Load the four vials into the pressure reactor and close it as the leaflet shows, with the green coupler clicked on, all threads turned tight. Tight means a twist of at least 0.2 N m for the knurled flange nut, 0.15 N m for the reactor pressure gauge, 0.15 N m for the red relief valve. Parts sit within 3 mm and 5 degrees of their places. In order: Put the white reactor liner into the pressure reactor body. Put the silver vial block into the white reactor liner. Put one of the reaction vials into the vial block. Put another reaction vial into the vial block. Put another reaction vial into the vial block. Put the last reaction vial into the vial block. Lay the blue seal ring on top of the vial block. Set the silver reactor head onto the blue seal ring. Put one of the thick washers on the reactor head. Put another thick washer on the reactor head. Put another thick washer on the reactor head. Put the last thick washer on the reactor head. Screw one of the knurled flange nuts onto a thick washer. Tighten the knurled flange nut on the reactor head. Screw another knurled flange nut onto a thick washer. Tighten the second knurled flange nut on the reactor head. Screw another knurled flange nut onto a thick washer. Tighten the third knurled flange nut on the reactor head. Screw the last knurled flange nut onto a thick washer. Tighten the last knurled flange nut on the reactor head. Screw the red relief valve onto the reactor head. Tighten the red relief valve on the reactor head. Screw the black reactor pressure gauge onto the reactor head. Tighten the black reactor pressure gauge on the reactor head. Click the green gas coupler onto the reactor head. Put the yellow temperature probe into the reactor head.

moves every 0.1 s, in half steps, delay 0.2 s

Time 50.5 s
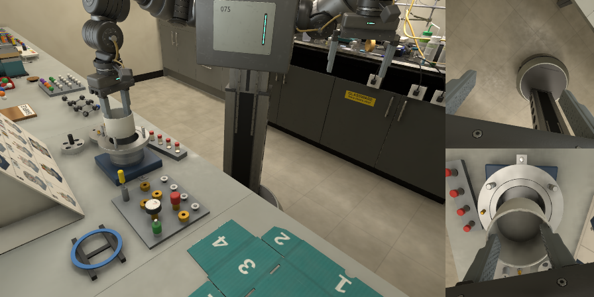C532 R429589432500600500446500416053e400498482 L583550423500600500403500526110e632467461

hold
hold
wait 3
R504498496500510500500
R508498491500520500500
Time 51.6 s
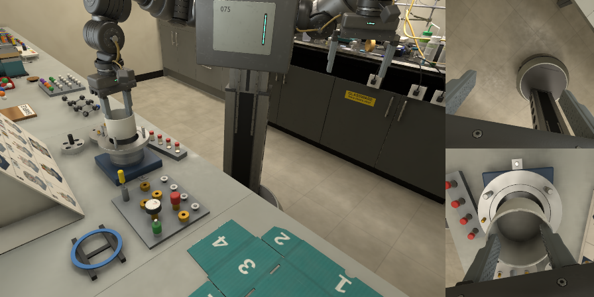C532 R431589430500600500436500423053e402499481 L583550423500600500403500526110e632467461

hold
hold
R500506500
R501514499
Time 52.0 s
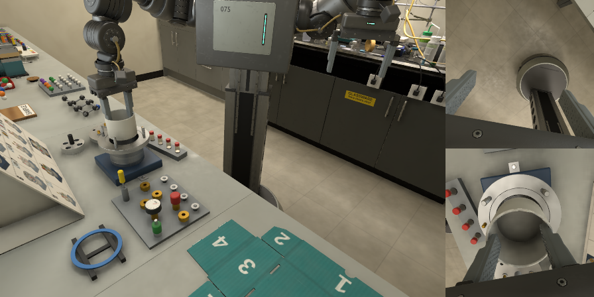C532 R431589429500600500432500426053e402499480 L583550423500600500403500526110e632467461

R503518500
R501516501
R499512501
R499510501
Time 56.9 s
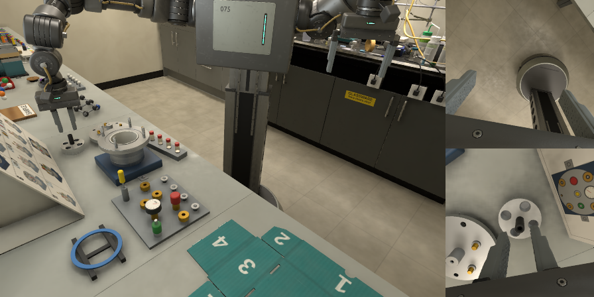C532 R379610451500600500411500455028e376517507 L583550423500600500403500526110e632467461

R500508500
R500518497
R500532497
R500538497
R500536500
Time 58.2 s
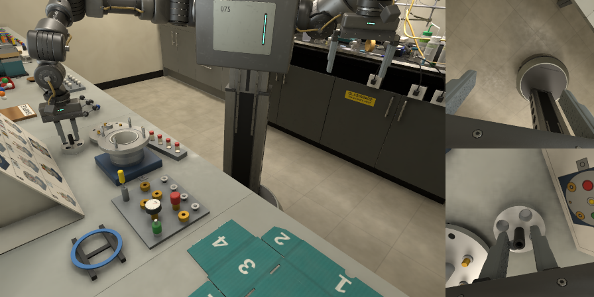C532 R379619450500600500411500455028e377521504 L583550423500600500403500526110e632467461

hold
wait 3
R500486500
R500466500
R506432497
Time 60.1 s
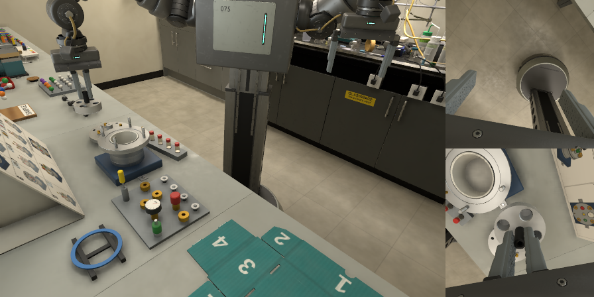C532 R410575438499600500412499452013e395490494 L583551423500600500403500526110e632467461

R584536466e542518446
R560570477499498499500e524538454
R535586486
R513576495
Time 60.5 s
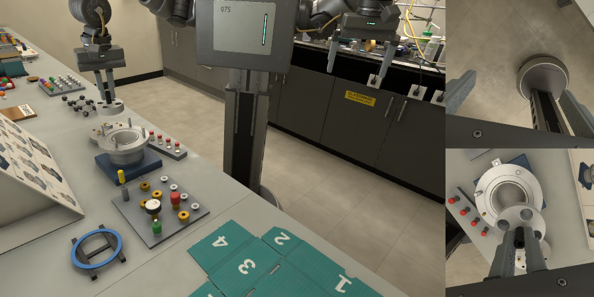C532 R428577430499600500414500450013e403493483 L584550423500600500403500526110e632467461

R503552500
R501524501500500500500
hold
hold
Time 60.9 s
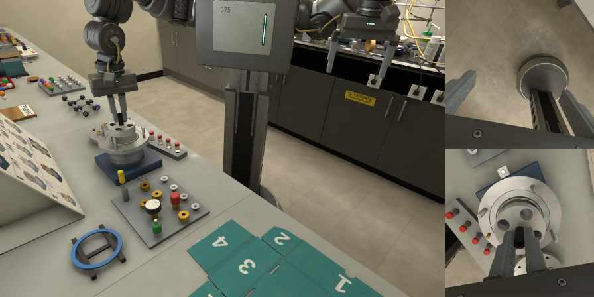C532 R431591429500600500414500449013e403500479 L583550423500600500404500526110e632467462

hold
hold
hold
R499498501
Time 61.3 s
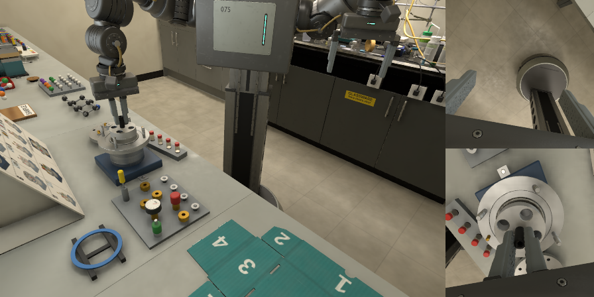C532 R432591429500600500414500449013e403500479 L584551423500600500403500526110e632467462

hold
R499504501
R499512501500498500500
R499516501
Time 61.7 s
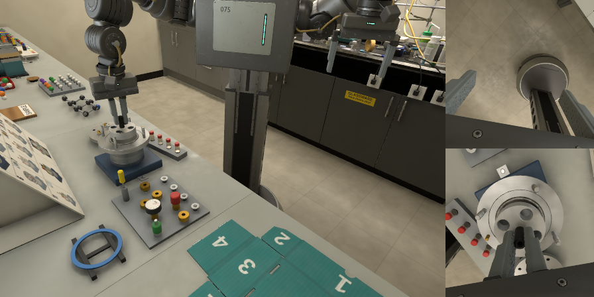C532 R431591429500600500414500449013e403500479 L583550423500600500403500526110e632467462

R500514500
R500510500
R500508500
hold
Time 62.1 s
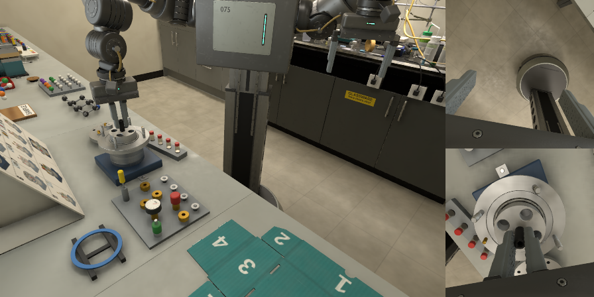C532 R431594429500600500414500448013e403502479 L583550423500600500403500526110e632467462

hold
hold
R500514500
R501532501
R501550501
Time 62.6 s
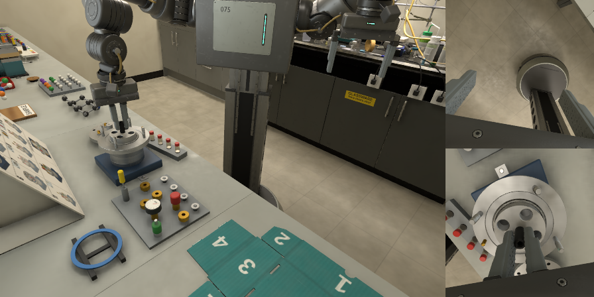C532 R431595429500600500414500448013e403503479 L583550423500600500403500526110e632467462

R500556500
R499548501
R500530500
hold
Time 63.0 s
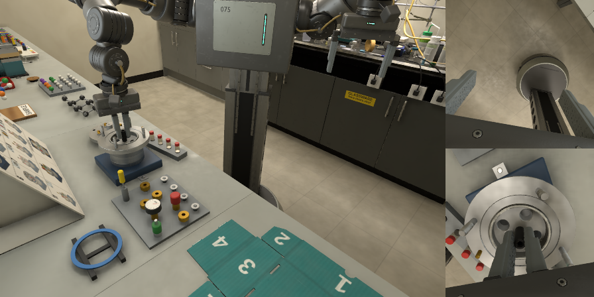C532 R431604429500600500414500448013e402508477 L583551423500600500403500526110e632467462

R501502501
hold
hold
hold
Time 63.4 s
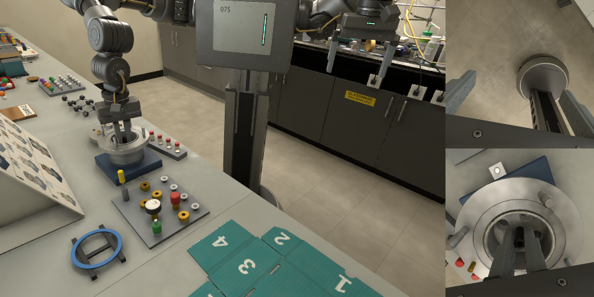C532 R431608429500600500414500448013e402511476 L584550423500600500403500526110e632467462

R499500501500500500510
R499500501500500500509
hold
R500500500
hold
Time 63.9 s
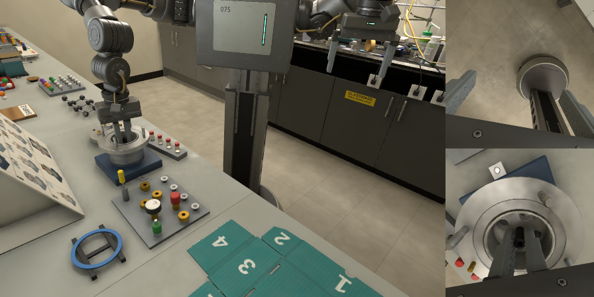C532 R431608429500600500414500448023e402511476 L584550423500600500403500526110e632467462

hold
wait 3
R500482500
R500462500
R501432501e505450513
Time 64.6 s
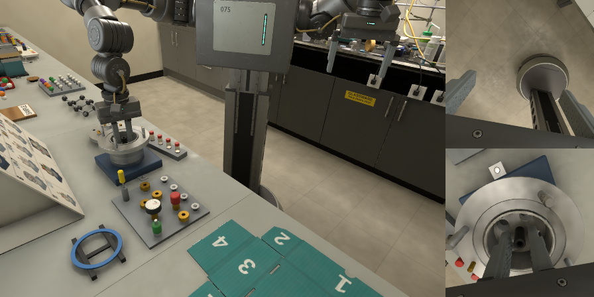C532 R431608429500600500414500448022e402511476 L584550423500600500403500526110e632467462

R506420508500496500505
R524436527500488500500
R541470550500476500500
R559500572500466500500
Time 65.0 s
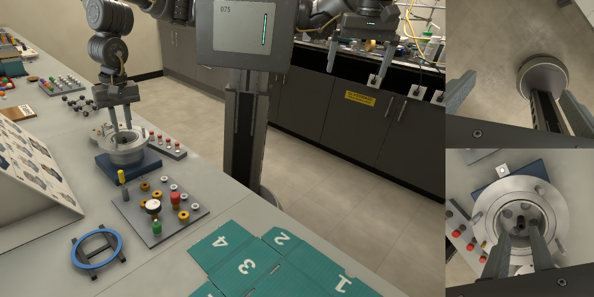C532 R433594431500600500416500446027e402501479 L584550423500600500403500526110e632467461

R568514585500460500500
R572522587501460499500
R566528578501462499500
R547552555501474499500
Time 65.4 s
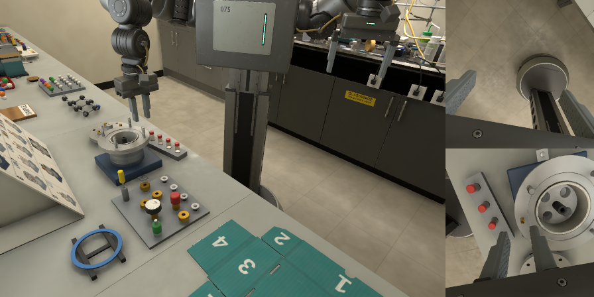C532 R446595447500600499432499426027e402500480 L583550423500600500403500526110e632467461

R524572530500486500500e512544473
R506572511e508546477
R500554503e507536484
R500528500
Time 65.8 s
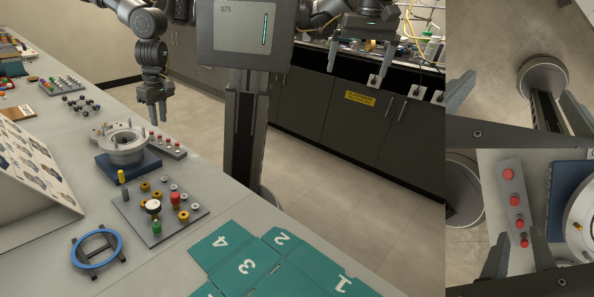C532 R452607454500600500443500418027e404507476 L584550423500600500403500526110e632467461

hold
hold
R500500500
hold
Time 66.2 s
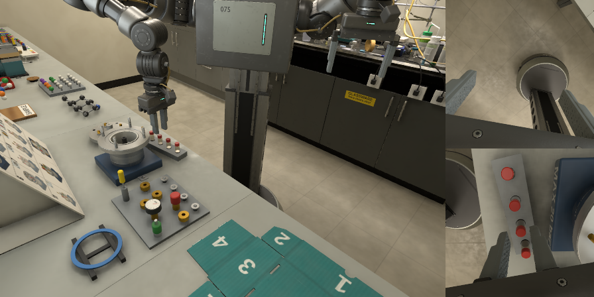C532 R452611454500600500442500418027e404510475 L584550423500600500403500526110e632467461

hold
hold
R499500499
hold
hold
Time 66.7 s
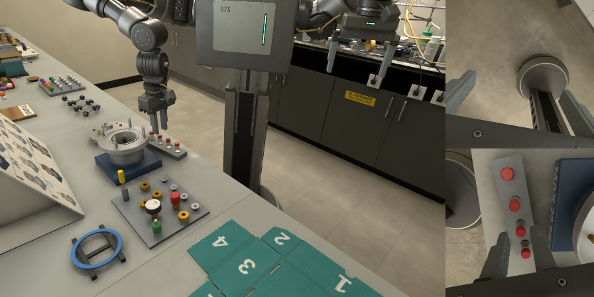C532 R452611454500600500442500418027e404510475 L583550423500600500403500526110e632467461

hold
R500514500
R500530500
R500538500
R500534500
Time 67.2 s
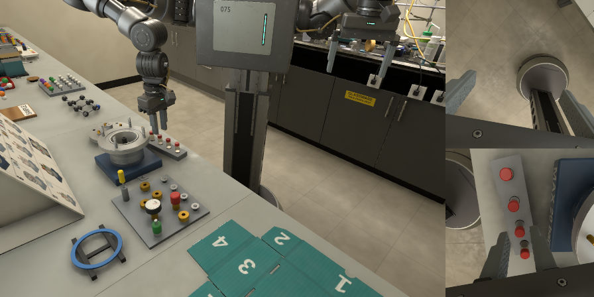C532 R452612454500600500442500418027e404511475 L584550423500600500403500526110e632467461

R500520500
R501508501
hold
R501500501500500500485
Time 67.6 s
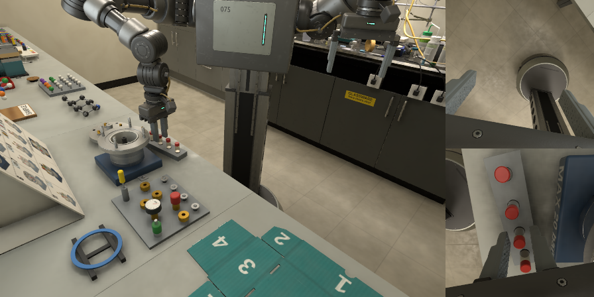C532 R452619454500600500442500418027e404516473 L583551423500600500403500526110e632467461

hold
hold
hold
hold
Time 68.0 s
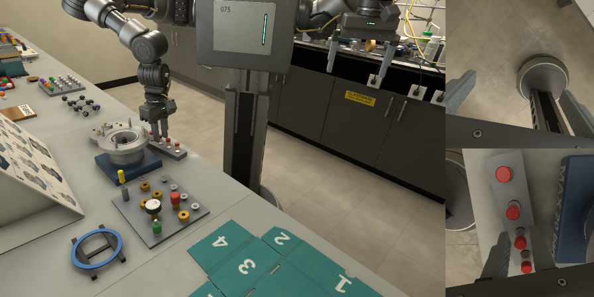C532 R452619454500600500442500418014e404516473 L584550423500600500403500526110e632467461

hold
R500484500500500500497
R499466499
R497436497
R496414496500498500500
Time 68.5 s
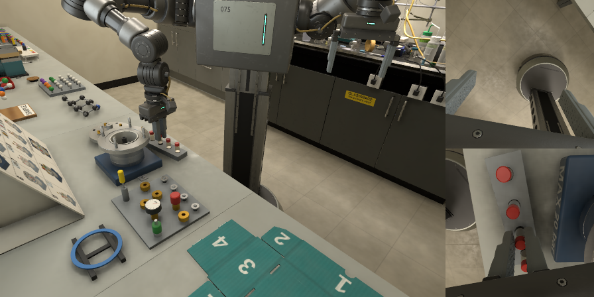C532 R452616454500600500442500418014e404514474 L583551423500600500403500526110e632467461

R490398490500494500500e495420531
R482394484500488500500
R469398471501480501500
R459408459501472501500
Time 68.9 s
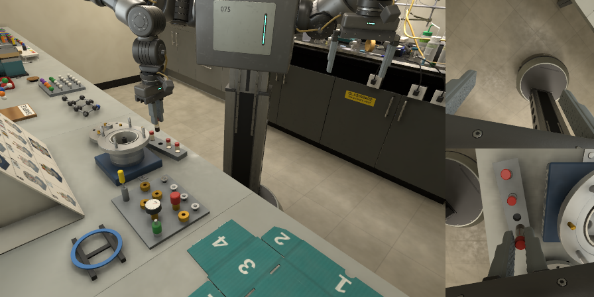C532 R450597452500600499446499416014e403500480 L584550423500600500403500526110e632467461

R444426445500464500500
R433444434501458499500
R425474430500454500500
R427500429500452500500e511498491
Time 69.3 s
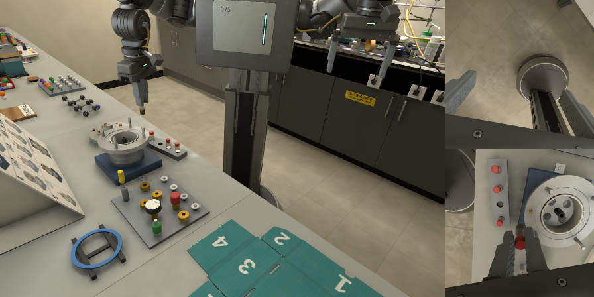C532 R440581442500600500467500406014e401491486 L584550423500600500403500526110e632467461

R440538441499460501500
R459564459499472501500
R478566480499484501500
R490550493
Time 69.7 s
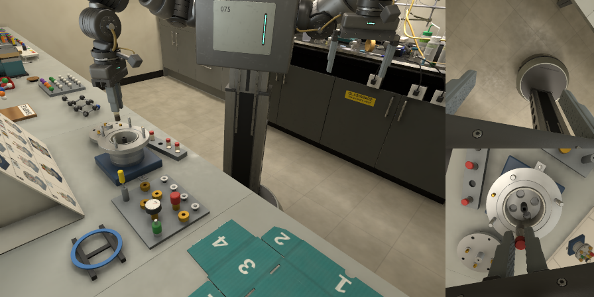C532 R428584431500600500491500400014e403492484 L584550423500600500403500526110e632467461

R499526499
hold
hold
hold
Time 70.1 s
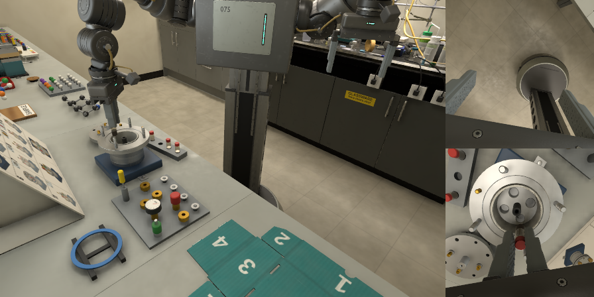C532 R426593429500600500496500400014e402498481 L583550423500600500403500526110e632467461

hold
hold
R499514501e496516496
R500528500e490534493
R499546501e491544489
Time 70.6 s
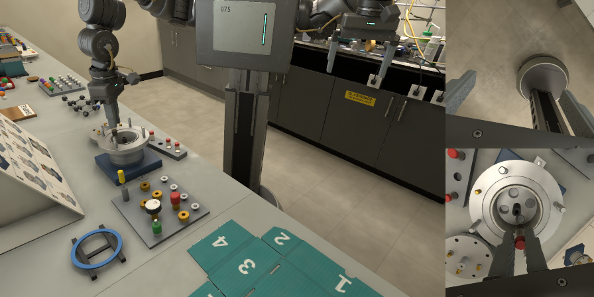C532 R426594429500600500496500400014e402499481 L584550423500600500403500526110e632467461

R500550500
R500542500
R500528500
R501522501
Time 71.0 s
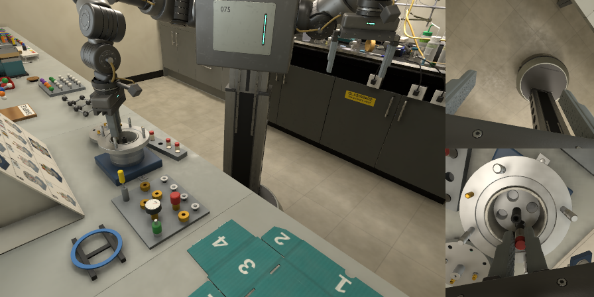C532 R426603429500600500496500400014e400507479 L583551423500600500403500526110e632467461

R501520501
R500518500
R500514500
R500508500
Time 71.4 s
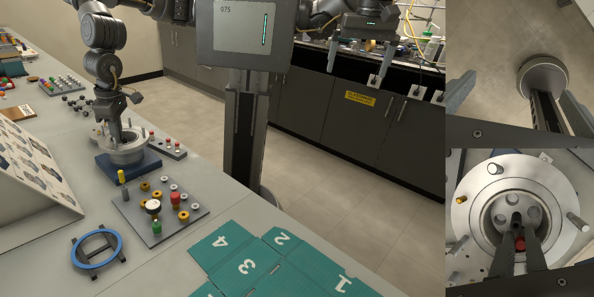C532 R426606429500600500496500400014e400509478 L584550423500600500403500526110e632467462

hold
hold
R500502500500500500505
hold
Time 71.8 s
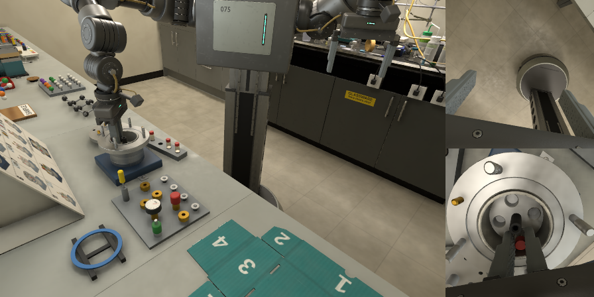C532 R426608429500600500496500400014e400510478 L584550423500600500403500526110e632467461

hold
hold
hold
hold
